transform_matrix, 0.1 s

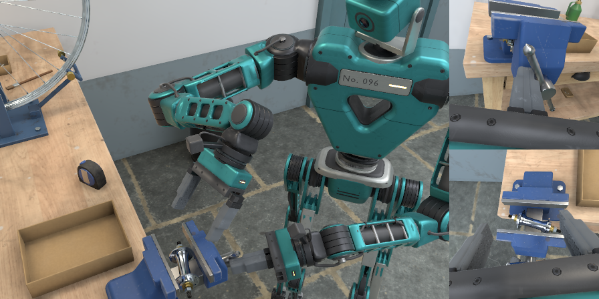R 532 -262 210, 56 -32 -76, -51 -86 -2, 94. L 510 -190 67, 45 -87 -20, -89 -46 0, 0. Camera 1047 -21 841, -73 -26 -64, -33 94 -1
right matrix: 0.652 -0.508 0.563 0.532 -0.399 -0.861 -0.315 -0.262 0.645 -0.019 -0.764 0.210; gripper: 0.094
left matrix: 0.089 -0.889 0.449 0.510 -0.179 -0.457 -0.871 -0.190 0.980 -0.003 -0.200 0.067; gripper: 0.000

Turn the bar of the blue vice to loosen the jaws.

right matrix: 0.613 -0.630 0.478 0.544 -0.497 -0.777 -0.386 -0.273 0.614 -0.001 -0.789 0.179
left matrix: 0.080 -0.884 0.460 0.489 -0.152 -0.467 -0.871 -0.215 0.985 0.000 -0.172 0.096; gripper: 0.001
